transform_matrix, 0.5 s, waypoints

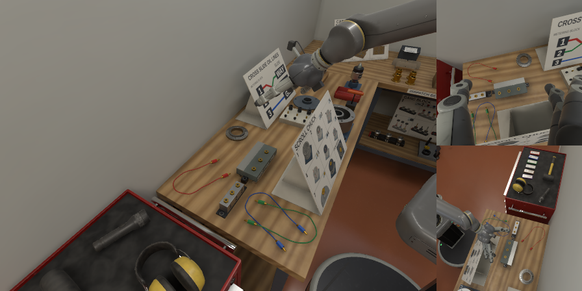R 630 143 358, 61 15 -78, 9 -99 -13, 152, tips 0 -90 176, 30 123 159, 0 87 179, -30 123 159. Camera 156 743 783, 61 -44 -66, -61 -79 -4
matrix: 0.787 0.086 0.611 0.630 -0.011 -0.988 0.153 0.143 0.617 -0.127 -0.777 0.358; gripper: 0.152; thumb: 0.000 -0.090 0.176; index: 0.030 0.123 0.159; middle: 0.000 0.087 0.179; ring: -0.030 0.123 0.159

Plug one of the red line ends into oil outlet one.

matrix: 0.850 0.177 0.497 0.654 0.130 -0.983 0.127 0.171 0.511 -0.043 -0.859 0.311; gripper: 0.114; thumb: 0.000 -0.072 0.176; index: 0.030 0.125 0.157; middle: 0.000 0.063 0.178; ring: -0.030 0.125 0.157
